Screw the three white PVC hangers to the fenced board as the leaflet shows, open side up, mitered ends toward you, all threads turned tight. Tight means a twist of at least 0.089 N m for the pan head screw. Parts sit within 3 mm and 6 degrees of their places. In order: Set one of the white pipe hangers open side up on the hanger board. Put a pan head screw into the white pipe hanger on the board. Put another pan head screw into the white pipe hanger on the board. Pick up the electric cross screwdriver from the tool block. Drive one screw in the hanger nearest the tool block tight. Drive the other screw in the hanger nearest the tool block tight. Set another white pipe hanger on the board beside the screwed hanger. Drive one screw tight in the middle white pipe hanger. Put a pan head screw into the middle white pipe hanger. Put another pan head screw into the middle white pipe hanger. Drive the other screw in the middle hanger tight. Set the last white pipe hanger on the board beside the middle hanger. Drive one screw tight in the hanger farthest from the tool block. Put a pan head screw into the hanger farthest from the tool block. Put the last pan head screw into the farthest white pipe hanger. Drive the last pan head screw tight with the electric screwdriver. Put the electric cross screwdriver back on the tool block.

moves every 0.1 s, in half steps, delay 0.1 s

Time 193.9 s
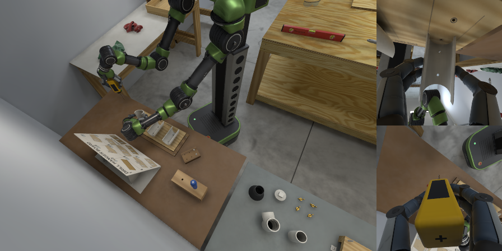C559 R361704451501600501599499510035t500474644i512526646m488527646e430700498 L394743417528558577406500534054t500536645i512464647m488465647e471694410

L509466511464504518500
L510468517451506524500
L512474520440508529500
L511480522436508530500
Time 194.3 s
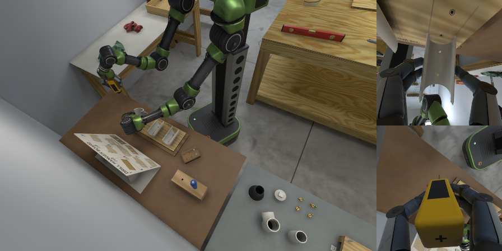C559 R361704451501600501599499510035t500474644i512526646m488527646e430700498 L395739418525567570406499535054t500536645i512464647m488465647e476700414

L511486522433510532500
L513492522433510532500
L513498522431510532500
L514504520431508532500
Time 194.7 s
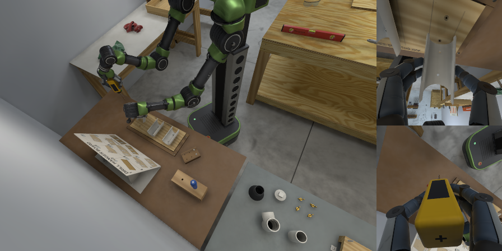C559 R361704452501600501599499510035t500474644i512526646m488527646e430700498 L396737420512592538409495541054t500536645i512464647m488465647e483709423

L514510520431508534500
L514516520431508534500
L513524522431510534500
L513528522433508532500
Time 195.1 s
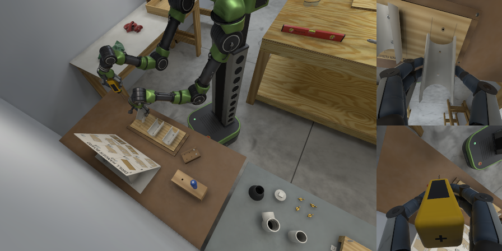C559 R361704452501600501599499510035t500474644i512526646m488527646e430700498 L397738422498600507411495546054t500536645i512464647m488465647e493716433

L514532520436508530500
L512532518440508529500
L510530513449508524500
L509526511459506519500
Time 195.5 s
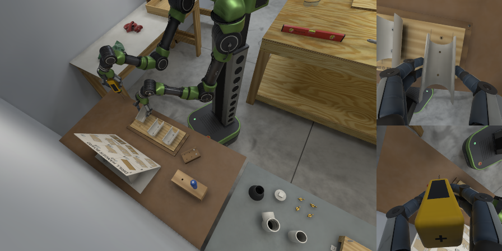C559 R361704452501600501599499510035t500474644i512526646m488527646e430700498 L398743425479593470414497552054t500536645i512464647m488465647e506721440

L507520509472504515500
L507514507480502512500
L505508505487502506500
hold
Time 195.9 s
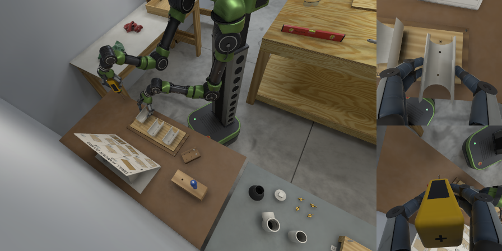C559 R361704452501600501599499510035t500474644i512526646m488527646e430700498 L399747426470584454416499554054t500536645i512464647m488465647e514723443

hold
hold
hold
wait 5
L490502485
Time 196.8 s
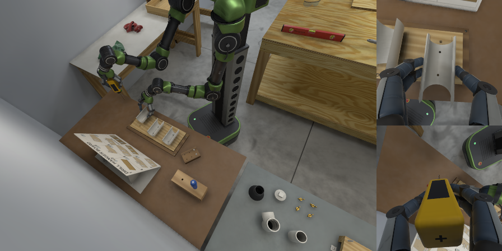C559 R361704452501600501599499510035t500474644i512526646m488527646e430700498 L399747426468582452416500555054t500536645i512464647m488465647e516724443

L480508469498500500500
L473512458
L473514458498498500500
L480514467
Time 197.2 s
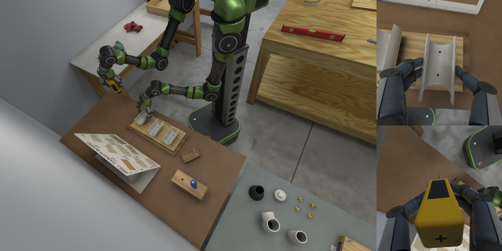C559 R361704452501600501599499510035t500474644i512526646m488527646e430700498 L397748422469582451416500555054t500536645i512464647m488465647e513723442

L487514478
L493512489
L499512496
hold
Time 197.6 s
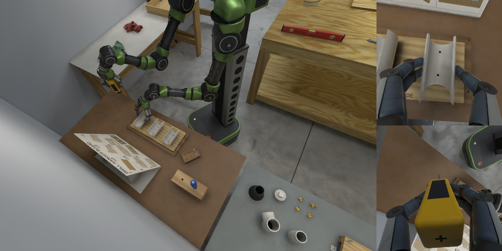C559 R361704452501600501599499510035t500474644i512526646m488527646e430700498 L394751418469581451416501554054t500536645i512464647m488465647e511722442

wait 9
Lt500490499i500509499m500508499
Lt500496500i500503500m500503500
L502500500t500501500i500499500m500499500
Lt500502500i500498500m500498500
Lt500503500i500497500m500497500
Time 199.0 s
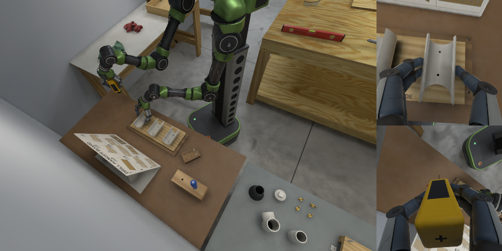C559 R361704452501600501599499510035t500474644i512526646m488527646e430700498 L394752418469581451416501554057t500537645i512463647m488464647e511722442

Lt500504500i500496500m500496500
Lt500508500i500493500m500492500
hold
hold
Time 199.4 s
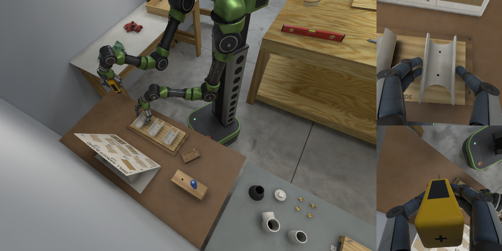C559 R361704452501600501599499510035t500474644i512526646m488527646e430700498 L394752418469581451416501554068t500543645i512457647m488458647e511723442

hold
L502496500
L503488504
L507476507
L510458513498500500500
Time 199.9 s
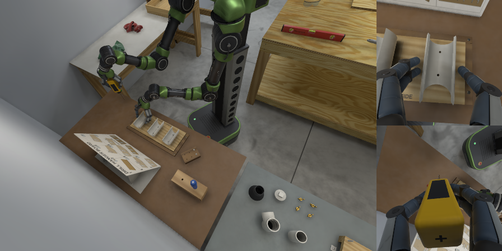C559 R361704452501600501599499510035t500474644i512526646m488527646e430700498 L394752418469581451416501554073t500546645i512455647m488456647e511723442

L514444514496502499500
L515430490482508498500
L515426458465518493500
L514430425447526489500
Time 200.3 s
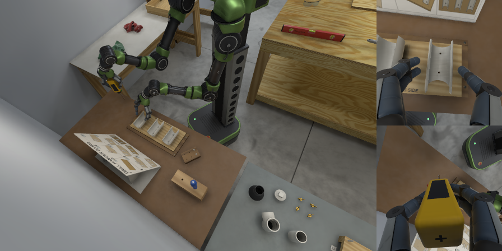C559 R361704452501600501599499510035t500474644i512526646m488527646e430700498 L395743418468579448417503556073t500546645i512455647m488456647e511723442

L512438405437532486500
L511446397431534485500
L511448399430536483500
L512450405430536481500
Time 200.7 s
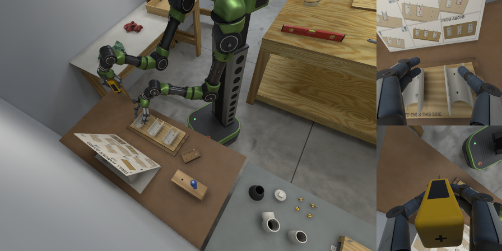C559 R361704452501600501599499510035t500474644i512526646m488527646e430700498 L396735406464565433426524563073t500546645i512455647m488456647e511723441

L511448411430538477500
L510450419431538475500
L510450423431538473500
L509454429433538471500
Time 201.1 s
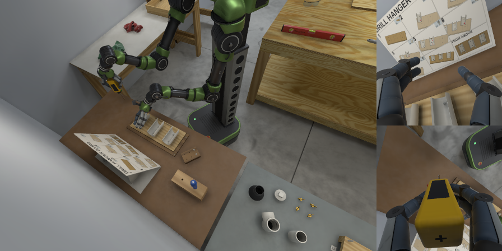C559 R361704452501600501599499510035t500474644i512526646m488527646e430700498 L397726390453539421445558561073t500546645i512455647m488456647e513723439

L510458437436538468500
L511462443438540466500
L512466449438540464500
L514472455440540462500
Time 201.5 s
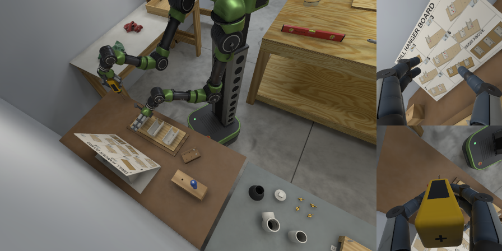C559 R361704451501600501599499510035t500474644i512526646m488527646e430700498 L398719380441520422468583545073t500546645i512455647m488456647e515723438

L515476460441540460500
L517482464443540458500
L518488468443542456500
L522496472445542455500
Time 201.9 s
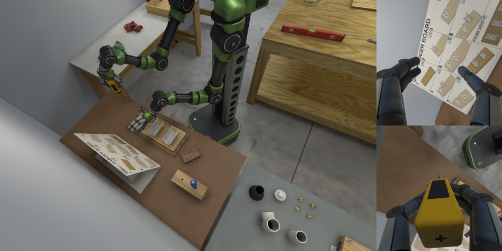C559 R361704451501600501599499510035t500474644i512526646m488527646e430700498 L399715374430510430491597523073t500546645i512455647m488456647e516723437

L525502475447542453500
L529508477452542452500
L533514480452542450500
L537520480454544446500
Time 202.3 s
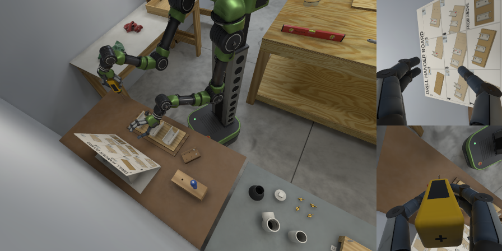C559 R361704451501600501599499510035t500474644i512526646m488527646e430700498 L403716369416512446519598491073t500546645i512455647m488456647e518724436

L540526483456544446500
L548530484459544444500
L554536485461544443500
L563538484463544441500
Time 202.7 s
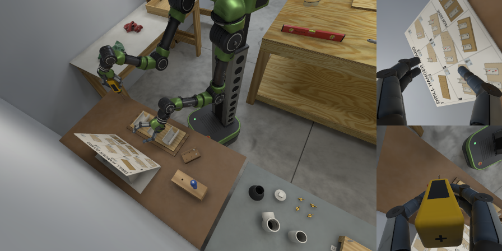C559 R361704451501600501599499510035t500474644i512526646m488527646e430700498 L409720367411525462540583462073t500546645i512455647m488456647e520724436

L566542486465544439500
L574544485467544439500
L582546486472544438500
L591546485474544436500
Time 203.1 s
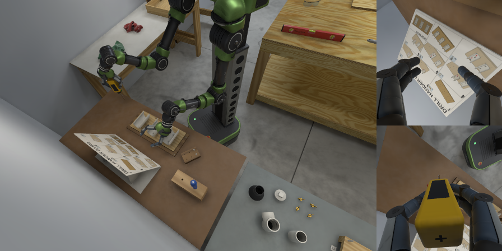C559 R361704451501600501599499510035t500474644i512526646m488527646e430700498 L417726365414544475550563440073t500546645i512455647m488456647e522724436

L597546486476544436500
L603544485478546435500
L608542488482546435500
L617538487484546433500
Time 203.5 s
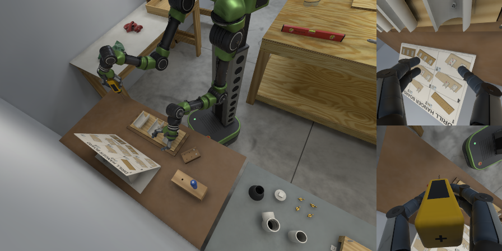C559 R361704451501600501599499510035t500474644i512526646m488527646e430700498 L433735362431571487549533419073t500546645i512455647m488456647e523724436

L623534487486546434500
L629530488488546432500
L632526489490546432500
L636520489495546431500
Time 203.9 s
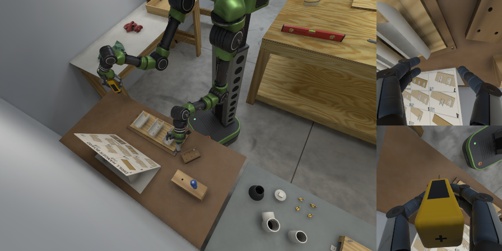C559 R361704451501600501599499510035t500474644i512526646m488527646e430700498 L452741360457590495535511407073t500546645i512455647m488456647e525724436

L636514489498544433500
L622510489499540441500
L600510492500532452500
L569514497500522468500
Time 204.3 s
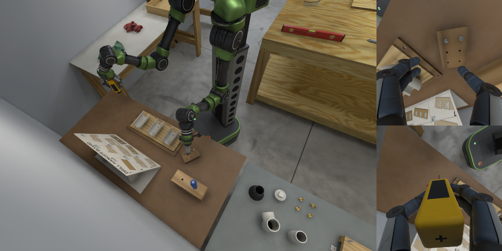C559 R361704451501600501599499510035t500474644i512526646m488527646e430700498 L473744357488599499515501401073t500546645i512455647m488456647e527725436

L540522499501512480500
L520524501501506490500
L508524501
L504516502
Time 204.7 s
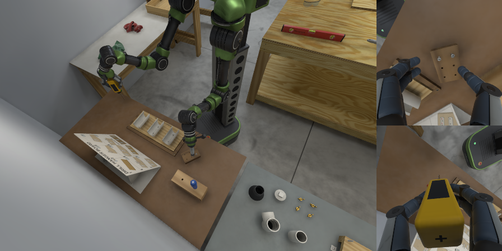C559 R361704451501600501599499510035t500474644i512526646m488527646e430700498 L480747357499600500507500400073t500546645i512455647m488456647e528725437

hold
L502502502
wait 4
L500498502
hold
hold
Lt500483500i500517500m500485500
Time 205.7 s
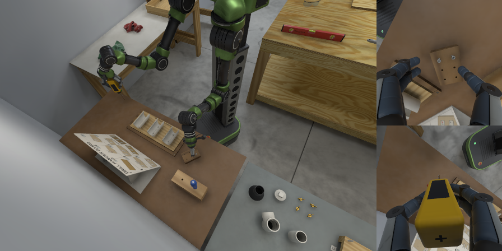C559 R361704451501600501599499510035t500474644i512526646m488527646e430700498 L480749357500600500507500400073t500546645i512455647m488456647e528725438

Lt500477501i500518501m500486500
Lt500477501i500518501m500480498
Lt500483500i500517500m500483497
Li500513499m500485497
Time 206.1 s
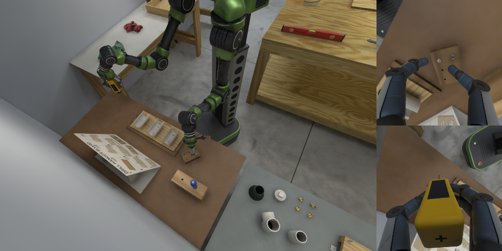C559 R361704451501600501599499510035t500474644i512526646m488527646e430700498 L480749357500600500507500400053t500526646i512471648m488441647e528725438

Lm500489498
Lm500491498
Lm500491498
Lm500492498
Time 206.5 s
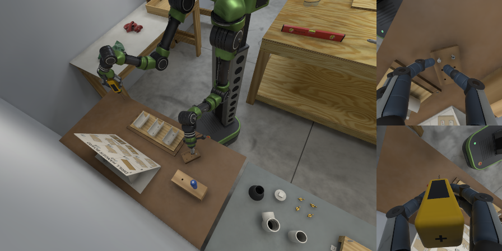C559 R361704451501600501599499510035t500474644i512526646m488527646e430700498 L480749357500600500507500400045t500516646i512483647m488424644e528725438

Lm500492497
Lm500492497
Lm500494497
hold
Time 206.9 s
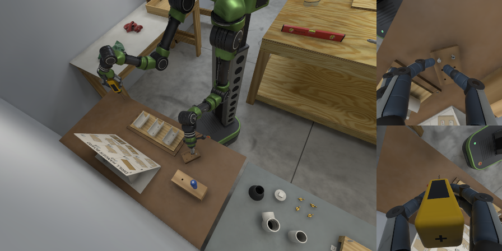C559 R361704451501600501599499510035t500474644i512526646m488527646e430700498 L480749357500600500507500400052t500516646i512484647m488411639e528725438

hold
L502510502
L502520502
L502528502
L502524502
L502518502
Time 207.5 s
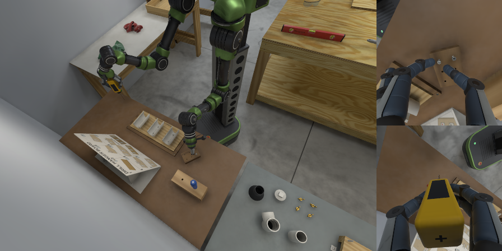C559 R361704451501600501599499510035t500474644i512526646m488527646e430700498 L480751357500600500507500400052t500516646i512484647m488410639e529725439

L502514502
hold
hold
hold
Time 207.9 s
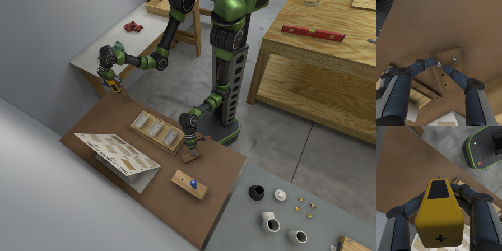C559 R361704451501600501599499510035t500474644i512526646m488527646e430700498 L480754357500600500507500400052t500516646i512484647m488410639e529725439

hold
Lt500496500i500503500
hold
Lt500496500
Lt500496500i500503500
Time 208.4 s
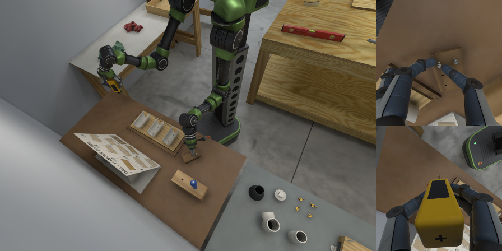C559 R361704451501600501599499510035t500474644i512526646m488527646e430700498 L480754357500600500507500400048t500513646i512486647m488410639e529725440

Li500503500
Li500504500
hold
Lt500498499i500503499
